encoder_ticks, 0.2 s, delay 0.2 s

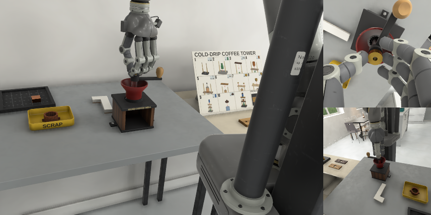R joints -51 16 -19 100 -16 76 154, 481 297 208, 0 0 -100, -82 -58 0, 22, tips 0 -27 176, 30 13 177, 0 18 179, -30 12 177. Torso joints 668. Camera -400 409 491, 88 -21 -43, -19 -98 9
1467,2232,1834,3183,1867,2917,3798,22,0,-27,176,30,13,177,0,18,179,-30,12,177,668

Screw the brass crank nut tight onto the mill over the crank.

1488,2239,1857,3178,1865,2914,3670,29,0,-31,176,30,16,177,0,22,179,-30,16,177,668
